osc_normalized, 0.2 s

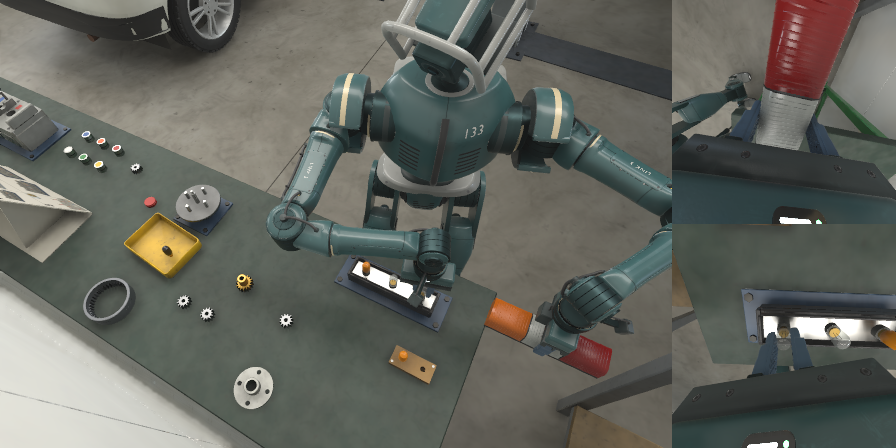R 362 10 76, 0 1 -100, -4 -100 -1, 19. L 443 262 126, -2 -1 -100, 95 -31 -1, 57. Base. Camera 767 -64 975, -52 -16 -84, -19 98 -6

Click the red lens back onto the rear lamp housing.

[-0.003, 0.002, -0.032, 0.000, 0.000, 0.000, 0.76, 0.000, 0.000, 0.000, 0.000, 0.000, 0.000, 0.13, 0.000, 0.000, 0.000]
